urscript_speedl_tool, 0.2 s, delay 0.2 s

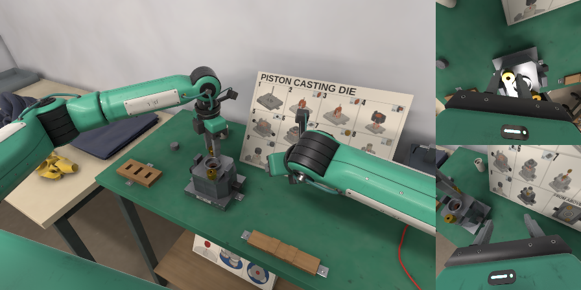R 125 471 503, -7 73 68, 100 0 10, 70. L -58 503 633, 0 100 -1, 52 -1 -86, 35. Base. Camera 622, -5 61 79, 100 9 0

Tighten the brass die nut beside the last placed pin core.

speedl(in_tool([0.000, 0.000, 0.000, 0.00, 0.00, 0.00]), a=5) # right
rq_move(92) # right
speedl(in_tool([-0.001, 0.000, 0.002, -0.02, -0.01, -2.05]), a=5) # left
rq_move(173) # left
set_base([0.000, 0.000, 0.00])
